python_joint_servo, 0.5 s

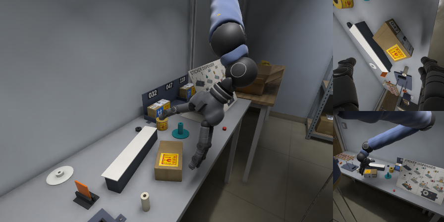R joints 79 39 -124 130 -36 -66 6, 589 -105 141, 59 14 -79, -71 56 -43, 152, tips 0 -97 173, 15 95 176, -15 95 175. Torso joints 911. Base. Camera 487 318 458, 28 -85 -45, -95 -30 -3
arm.servo_j([1.386, 0.681, -2.157, 2.275, -0.629, -1.146, 0.111])
arm.gripper.move(0.152)
arm.move_thumb(0.000, -0.097, 0.173)
arm.move_index(0.015, 0.095, 0.176)
arm.move_middle(-0.015, 0.095, 0.175)
torso.move(0.911)
base.move(0.000, 0.000, 0.000)

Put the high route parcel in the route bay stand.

arm.servo_j([1.361, 0.716, -2.338, 2.299, 0.107, -1.245, -0.361])
arm.move_thumb(0.000, -0.097, 0.174)
arm.move_index(0.015, 0.096, 0.176)
arm.move_middle(-0.015, 0.095, 0.176)
